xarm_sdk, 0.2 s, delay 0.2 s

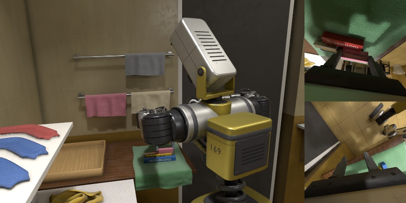R 423 -177 82, 0 1 -100, -84 54 1, 51. L 438 -11 52, -52 16 -84, -29 -96 -1, 78. Base. Camera -528 501 571, 89 -41 -23, -42 -91 -3
right.set_servo_cartesian([422.8, -177.5, 81.6, 179.7, 0.1, -122.8])
right.set_gripper_position(395)
left.set_servo_cartesian([438.4, -11.2, 51.6, -179.4, 32.8, -16.5])
left.set_gripper_position(602)
base.move(0.0, 0.0, 0.0)

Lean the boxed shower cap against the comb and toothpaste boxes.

right.set_servo_cartesian([422.8, -177.4, 81.4, 179.7, 0.1, -122.8])
left.set_servo_cartesian([438.5, -11.0, 50.7, -179.4, 32.7, -16.5])
left.set_gripper_position(718)
base.move(0.1, 0.0, 0.0)
